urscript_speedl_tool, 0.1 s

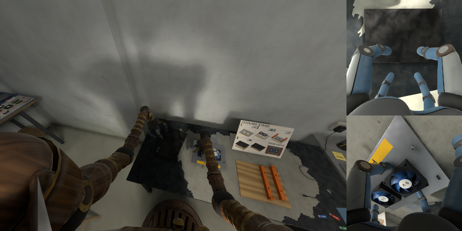R 274 1019 479, 12 99 0, 22 -3 98, 105, tips 0 -61 180, 140 0 161, 0 63 181, -140 0 161. L -125 938 634, 38 91 -18, 28 -30 -91, 100, tips 0 60 179, 59 0 179, 0 -59 179, -59 0 179. Base. Camera 1051, 0 74 68, 100 0 0

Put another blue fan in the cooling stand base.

speedl(in_tool([0.000, 0.002, -0.012, 0.00, 0.00, 0.00]), a=5) # right
rq_move(124) # right
set_thumb([0.000, -0.028, -0.004]) # right
set_index([0.000, 0.000, 0.000]) # right
set_middle([0.000, 0.000, 0.000]) # right
set_ring([0.000, 0.000, 0.000]) # right
speedl(in_tool([0.000, 0.000, 0.000, 0.00, 0.00, 0.00]), a=5) # left
rq_move(125) # left
set_thumb([0.000, 0.000, 0.000]) # left
set_index([0.000, 0.000, 0.000]) # left
set_middle([0.000, 0.000, 0.000]) # left
set_ring([0.000, 0.000, 0.000]) # left
set_base([0.000, 0.000, 0.00])
